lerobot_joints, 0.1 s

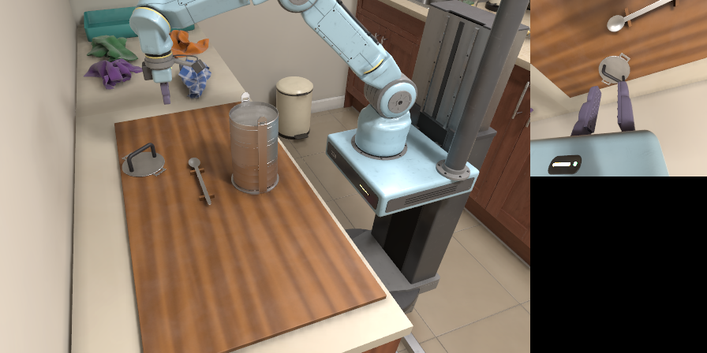R joints 8 39 -5 69 -22 86 -29, 655 -110 1074, 0 0 -100, 14 99 0, 26. Torso joints 526. Base. Camera 730 831 1544, -27 -74 -62, -94 34 0
{"j1.pos": 7.9, "j2.pos": 39.1, "j3.pos": -4.8, "j4.pos": 68.9, "j5.pos": -21.5, "j6.pos": 85.9, "j7.pos": -29.4, "grip.pos": 36, "t1.pos": 525.8, "forward.pos": 0.0, "left.pos": 0.0, "turn_left.pos": 0.0}

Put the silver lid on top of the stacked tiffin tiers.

{"j1.pos": 10.0, "j2.pos": 44.3, "j3.pos": -2.6, "j4.pos": 60.6, "j5.pos": -24.4, "j6.pos": 89.6, "j7.pos": -40.1, "grip.pos": 36, "t1.pos": 525.8, "forward.pos": 0.0, "left.pos": 0.0, "turn_left.pos": 0.0}
